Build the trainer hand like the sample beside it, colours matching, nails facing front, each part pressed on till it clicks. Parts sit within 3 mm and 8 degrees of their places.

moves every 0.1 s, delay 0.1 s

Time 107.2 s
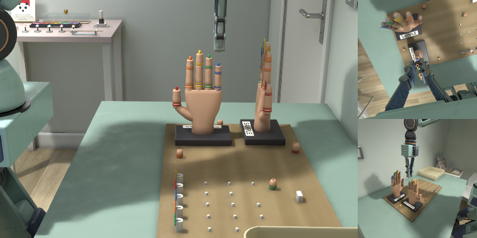C521 R526577566499600500500500400013e456481520

R500512500
R500509500
R500507500
R500508500
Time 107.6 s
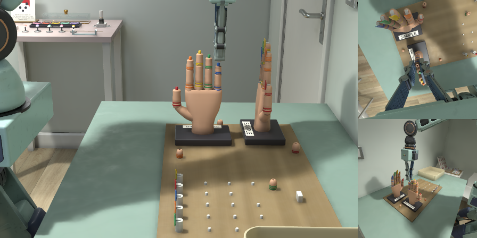C521 R526583566499600500500500400013e458482520

R500509500
R500512500
R500516500
R499519500
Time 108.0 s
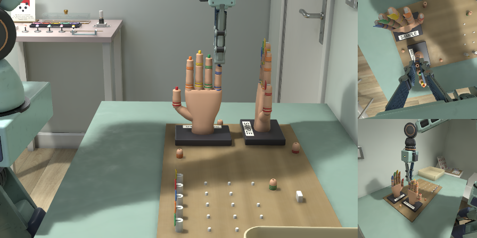C521 R526585566500600500500500400013e458483521

R500516500
hold
R500512500
R499507500499500501500
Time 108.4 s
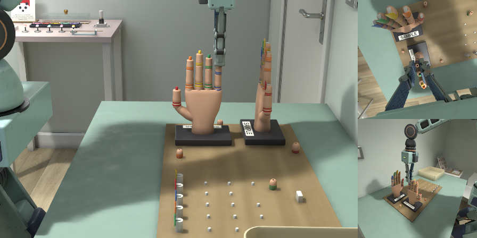C521 R526586566500600500500500400013e459483521

R499504500
R500502500
R500501500
hold
